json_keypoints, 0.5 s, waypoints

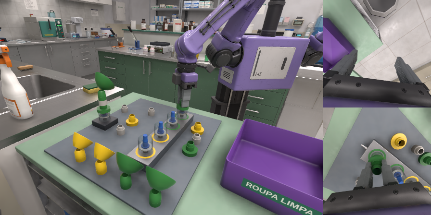R 235 -454 101, 0 0 -100, 99 12 0, 25. L 422 20 283, 0 0 -100, 0 100 0, 94. Base. Camera 810 -666 371, -88 19 -44, 20 98 4
{"right": {"points": [234.8, -454.1, 221.1, 212.1, -456.5, 101.1, 257.1, -451.1, 101.1]}, "left": {"points": [422.0, 20.0, 402.7, 422.2, 76.8, 282.6, 422.3, -37.2, 282.8]}, "base": [0.0, 0.0, 0.000]}

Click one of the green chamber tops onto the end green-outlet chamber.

{"right": {"points": [235.4, -455.7, 212.7, 225.3, -456.2, 92.7, 245.2, -453.8, 92.7]}, "left": {"points": [423.2, 18.1, 402.2, 423.3, 75.0, 282.2, 423.3, -39.0, 282.3]}, "base": [0.1, 0.0, 0.000]}
